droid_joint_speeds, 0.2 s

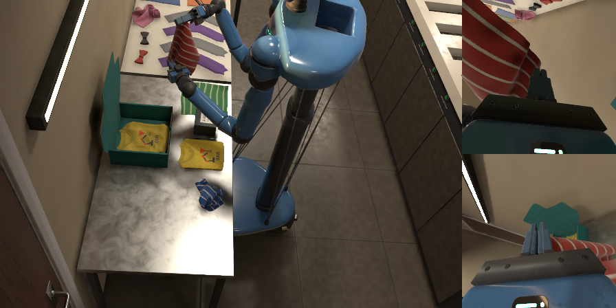R joints 20 10 132 71 -82 -165, 529 -159 451, 64 76 -9, 43 -45 -78, 6. L joints -26 -1 104 51 -29 -50, 543 -100 245, 67 -74 -10, 74 67 0, 2. Torso joints 732. Base. Camera 53 1448 1653, 4 -62 -79, -96 -23 13

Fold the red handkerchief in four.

[0.00, 0.00, 0.00, 0.00, 0.00, 0.00, 0.96, 0.00, 0.00, 0.00, 0.00, 0.00, 0.00, 1.00, 0.000, 0.000, 0.000, 0.00]
